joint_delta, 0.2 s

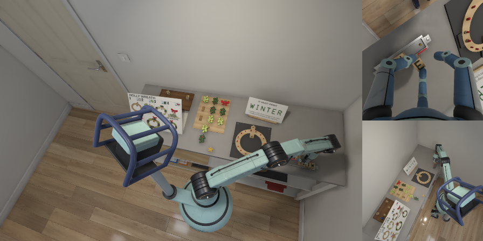R joints 58 62 51 12 82 -91, 345 -495 940, -3 33 -94, 88 46 13, 39, tips 0 -23 147, 31 18 147, -21 12 147. Torso joints 316. Base. Camera -186 -124 2266, 41 28 -87, 28 -95 -17

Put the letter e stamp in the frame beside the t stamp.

R511508505498494487486t500507498i500500500m508489496 B500500500
